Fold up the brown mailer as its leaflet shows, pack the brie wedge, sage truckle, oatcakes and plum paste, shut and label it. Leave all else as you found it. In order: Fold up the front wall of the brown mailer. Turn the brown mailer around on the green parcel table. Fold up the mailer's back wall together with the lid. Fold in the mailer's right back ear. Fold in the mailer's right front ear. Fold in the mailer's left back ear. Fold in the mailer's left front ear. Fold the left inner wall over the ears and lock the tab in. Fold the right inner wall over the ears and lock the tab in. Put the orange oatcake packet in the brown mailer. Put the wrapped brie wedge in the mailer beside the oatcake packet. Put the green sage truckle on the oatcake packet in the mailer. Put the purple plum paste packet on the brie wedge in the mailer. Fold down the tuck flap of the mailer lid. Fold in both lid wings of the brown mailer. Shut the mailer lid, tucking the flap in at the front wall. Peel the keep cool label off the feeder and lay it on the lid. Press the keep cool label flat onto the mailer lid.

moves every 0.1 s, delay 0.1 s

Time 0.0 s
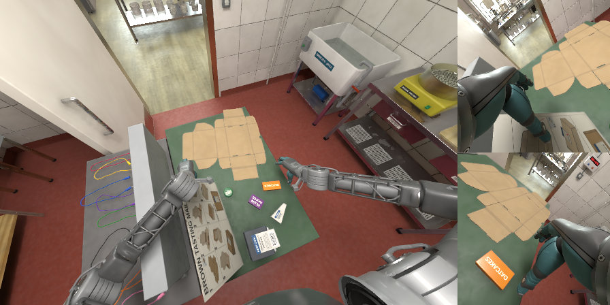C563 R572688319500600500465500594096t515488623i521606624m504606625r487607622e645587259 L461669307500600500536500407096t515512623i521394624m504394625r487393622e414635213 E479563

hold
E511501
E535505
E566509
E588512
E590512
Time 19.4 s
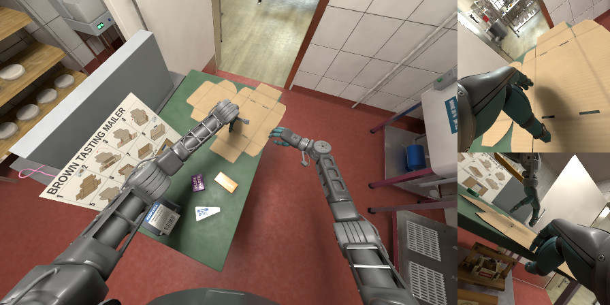C566 R560679349448576538438435545025t515526624i521567625m504564624r488568622e596633238 L508668367496600501479500402096t515512623i522394624m504394625r487393622e443617277 E505566

R489503505 L535523492501502496500e524496499
R491503504m500506503 L518529495e514497500
R495497502m500504501 L503525499e506497501
R496485501 L499513501e502499501
R496474501m500504501 Lm500498500
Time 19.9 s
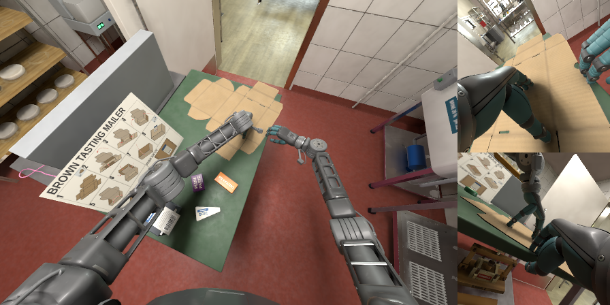C566 R557679352448577538438436545027t515526624i521568625m504568626r488568622e594633240 L524677365501600503476503403096t515513623i522394624m504395625r487393622e453615277 E505566

R496470503m500498499e513495497 Lt500498501m500497500
R491472506m500496498e509493502 Lm500496500
R486475509e503493506 Lt500497501m501495500
R481479511502500501500m500498499e496496509 Lt500496501m501495501
R479484513503500504500e488499511
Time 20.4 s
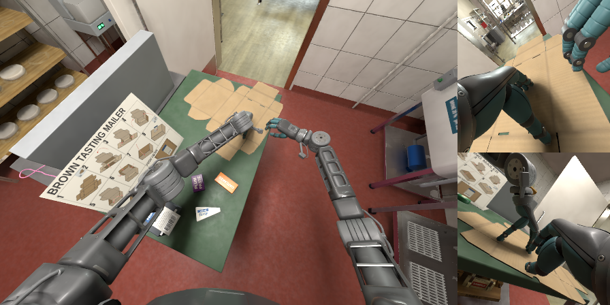C566 R553666354448577537438436545027t515526624i521568625m504568626r488568622e599631240 L524677365501600503476504403096t515514622i522394624m504396625r487393622e453615277 E505566

R477490515505500507500e480503513
R476497516506500508500 Lt500495501m501497500
R478503514506500507500 Lt501495502
R483505511504500506500
R489505507503500504500 Lt501494502m500497500
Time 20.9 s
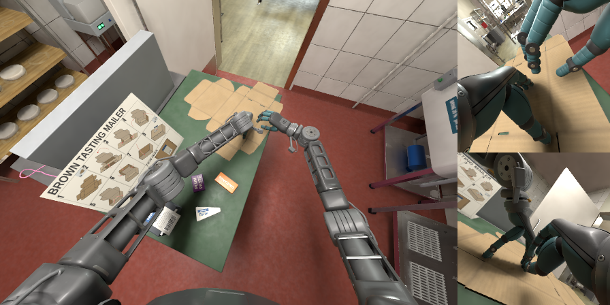C566 R541662362440568543445426540026t515526624i521568625m504568625r488568622e589632247 L524677365501600504476504403096t515514622i522394624m504393625r487393622e453615277 E505566

hold
R505500497499500499500
R518497489496500494500 Lt500494501
R527499486491499488500 Lt500494501m500499500
R531505490487498481500 Lt500493502
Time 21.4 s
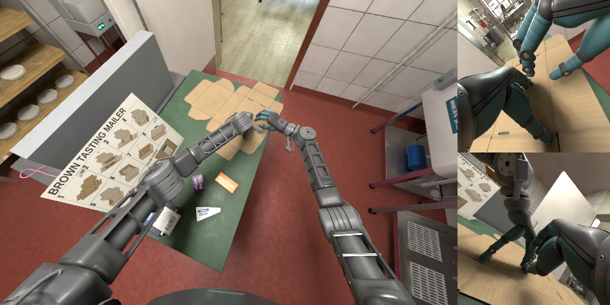C566 R541662362440567543445426539026t515526624i521568625m504568625r488568622e588632247 L524677365501600503476503403096t515513622i522394624m504393625r487393622e453615277 E505566

R530509502484497477500t500505500i500495500m500495500r500495500 Lt501492502
R528512515484497475500 Lt501493502m500500501
R523511521486497478500t500505500i500495500m500495500r500494500 Lt501494501
R517508520489498483500t500505500i500494500m500495500r500494500 Lt501495501m500500501
R511505513493499488500t500504500i500495500m500495500r500494500 L494499499m500500501
